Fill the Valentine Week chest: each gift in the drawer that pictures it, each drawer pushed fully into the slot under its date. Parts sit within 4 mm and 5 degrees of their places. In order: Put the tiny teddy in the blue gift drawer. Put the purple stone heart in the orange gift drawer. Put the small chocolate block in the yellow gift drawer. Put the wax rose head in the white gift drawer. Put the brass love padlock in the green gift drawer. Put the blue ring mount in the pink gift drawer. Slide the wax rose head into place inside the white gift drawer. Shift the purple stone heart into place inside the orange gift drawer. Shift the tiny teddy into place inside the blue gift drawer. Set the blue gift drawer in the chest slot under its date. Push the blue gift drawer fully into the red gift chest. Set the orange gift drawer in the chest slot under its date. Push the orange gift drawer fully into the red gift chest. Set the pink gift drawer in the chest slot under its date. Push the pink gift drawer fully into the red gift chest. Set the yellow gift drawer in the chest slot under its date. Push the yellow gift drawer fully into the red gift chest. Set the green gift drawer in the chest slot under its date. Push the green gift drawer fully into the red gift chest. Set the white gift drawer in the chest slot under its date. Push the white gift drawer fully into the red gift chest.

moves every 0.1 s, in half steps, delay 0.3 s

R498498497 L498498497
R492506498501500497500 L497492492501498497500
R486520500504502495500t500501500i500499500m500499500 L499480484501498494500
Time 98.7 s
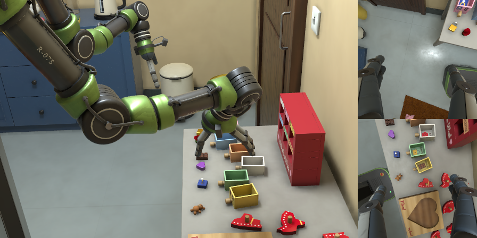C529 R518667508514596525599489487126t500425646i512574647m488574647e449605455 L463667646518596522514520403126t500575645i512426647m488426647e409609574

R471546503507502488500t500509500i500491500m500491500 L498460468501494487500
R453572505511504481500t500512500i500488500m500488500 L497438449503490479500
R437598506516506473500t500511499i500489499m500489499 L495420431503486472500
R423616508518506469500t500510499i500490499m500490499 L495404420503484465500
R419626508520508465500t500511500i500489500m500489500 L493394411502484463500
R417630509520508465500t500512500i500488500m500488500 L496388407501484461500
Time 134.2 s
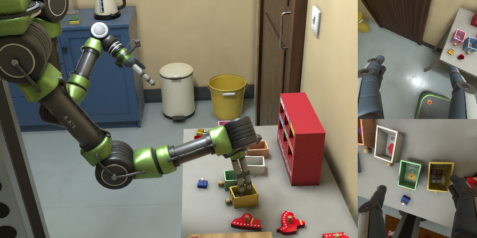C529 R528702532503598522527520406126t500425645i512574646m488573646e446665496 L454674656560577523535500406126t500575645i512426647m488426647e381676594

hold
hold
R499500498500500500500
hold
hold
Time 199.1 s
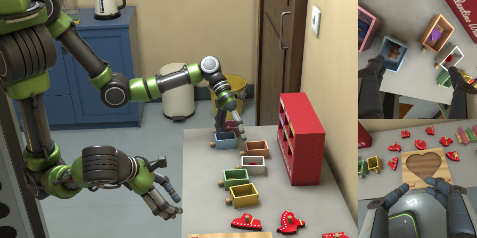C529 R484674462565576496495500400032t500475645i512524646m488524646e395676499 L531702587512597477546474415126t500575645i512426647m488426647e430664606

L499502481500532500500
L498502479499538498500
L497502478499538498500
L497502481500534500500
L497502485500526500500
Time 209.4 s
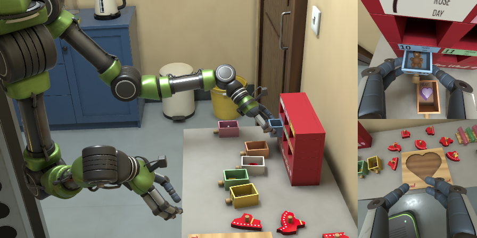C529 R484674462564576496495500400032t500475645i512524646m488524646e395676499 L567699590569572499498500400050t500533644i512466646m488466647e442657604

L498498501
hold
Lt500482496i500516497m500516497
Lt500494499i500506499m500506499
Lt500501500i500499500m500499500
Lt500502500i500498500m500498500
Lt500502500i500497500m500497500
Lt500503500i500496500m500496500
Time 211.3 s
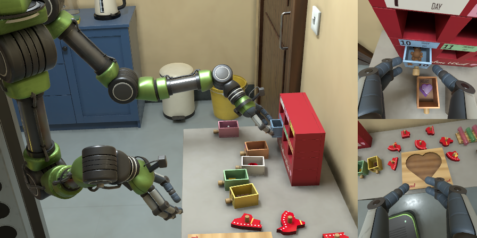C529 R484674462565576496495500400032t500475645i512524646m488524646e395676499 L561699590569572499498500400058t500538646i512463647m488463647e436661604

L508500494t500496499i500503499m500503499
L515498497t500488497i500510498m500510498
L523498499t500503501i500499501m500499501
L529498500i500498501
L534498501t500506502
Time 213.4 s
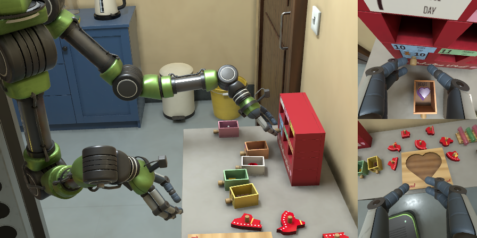C529 R484674462564576496495500400032t500475645i512524646m488524646e395676499 L563700588567574499498500400051t500535646i512466647m488467647e437660603

L381532469500492493500
L416534479
L451534487
L479524494
hold
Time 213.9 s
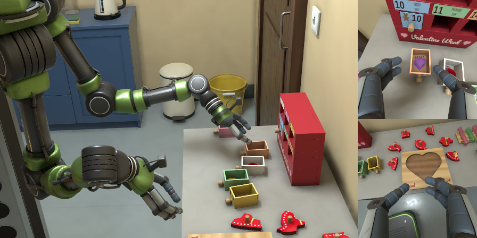C529 R484674462565576496495500400032t500475645i512524646m488524646e395676499 L539705583570571502502500400066t500542646i512460647m488459647e412672601

hold
hold
hold
L504512499499500498500t500501500i500498500m500499500
L513526498
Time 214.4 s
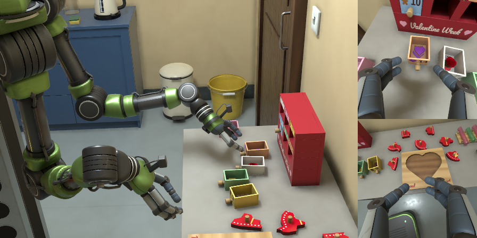C529 R484674462564576496495500400032t500475645i512524646m488524646e395676499 L536709581570571502503500400066t500542646i512460647m488459647e409673601

L531538499
L542538498
L545528499
L539516501
L524506501
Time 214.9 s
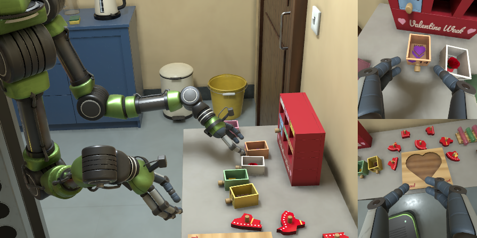C529 R484674462565576496495500400032t500475645i512524646m488524646e395676499 L539713581571570502503500400067t500543646i512458647m488458647e413672600

hold
hold
Lt500496500i500504500m500504500
Lt500490500i500511500m500511500
Lt500493499i500505499m500505499
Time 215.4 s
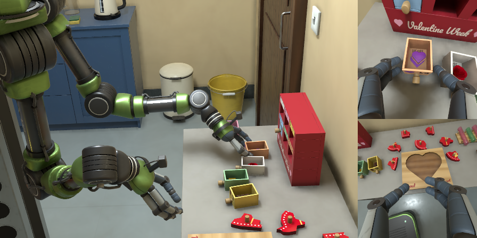C529 R484674462565576496495500400032t500475645i512524646m488524646e395676499 L544716581571571502503500400067t500543646i512458647m488458647e418670600

Lt500498500m500502500
Lt500497500i500503500m500502500
Lt500486497i500512498m500511498
Lt500476493i500519496m500519496
Lt500473491i500522495m500522495
hold
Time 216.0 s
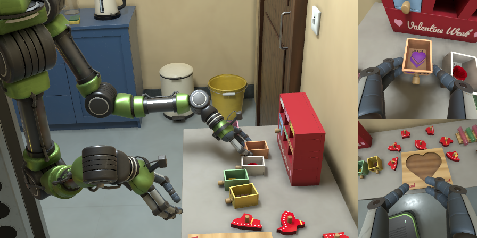C529 R484674462565576496495500400032t500475645i512524646m488524646e395676499 L544716581571570502503500400054t500535646i512465647m488465647e418670600

Li500523494m500523495
Lt500475493
Li500522495m500522495
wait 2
L498490501t500477493m500521495
L498478501
L497456499i500521495
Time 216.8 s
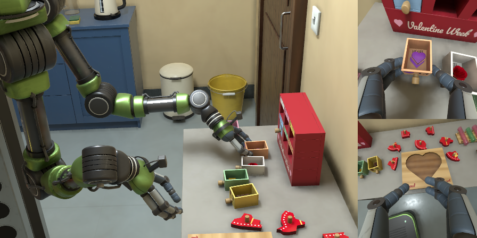C529 R484674462565576496495500400032t500475645i512524646m488524646e395676499 L544716581571570502503500400050t500533645i512466646m488466646e418670600

L498438494
L499426469500502500500
L501424440
L500438406500504500500
L502458381499506498500
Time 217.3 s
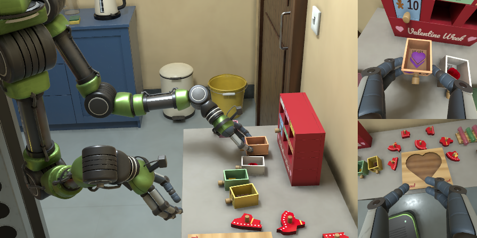C529 R484674462565576496495500400032t500475645i512524646m488524646e395676499 L544708580571570502503500400050t500533644i512466646m488466646e418670600

L505474370499506498500
L510482371499506498500
L524486395500506500500
L539488426
L543492457
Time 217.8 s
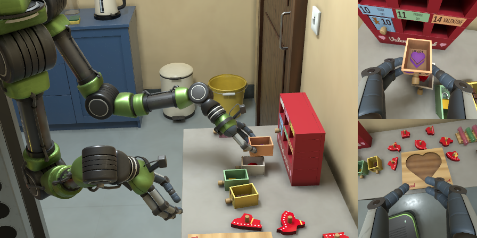C529 R484674462564576496495500400032t500475645i512524646m488524646e395676499 L545700559571570500500500400050t500533644i512466646m488466646e421668594

L539496479
hold
hold
hold
hold
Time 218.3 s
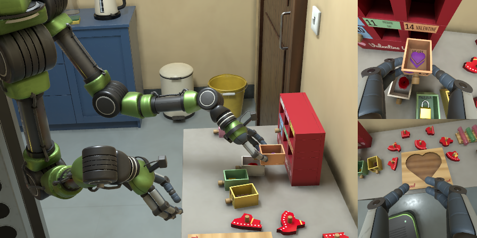C529 R484674462564576496495500400032t500475645i512524646m488524646e395676499 L553699549571571499498500400050t500533644i512466646m488466646e430664589

hold
L510498501501500497500
L519498499501498497500
L526498499
L526498499
L532500501
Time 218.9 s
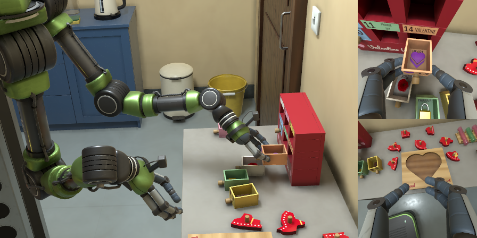C529 R484674462565576496495500400032t500475645i512524646m488524646e395676499 L554699549571570499498500400050t500533644i512466646m488466646e430663589

L537498502
L543496500
L546496501
L539496501
L529496500
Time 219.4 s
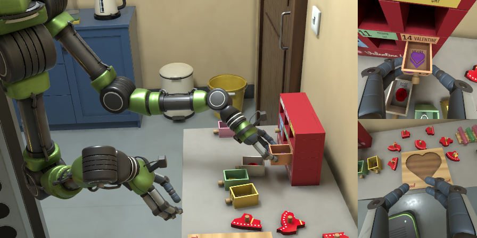C529 R484674462565576496495500400032t500475645i512524646m488524646e395676499 L561699549572570499499500400050t500533644i512466646m488466646e437659588

hold
L506498501
hold
hold
hold
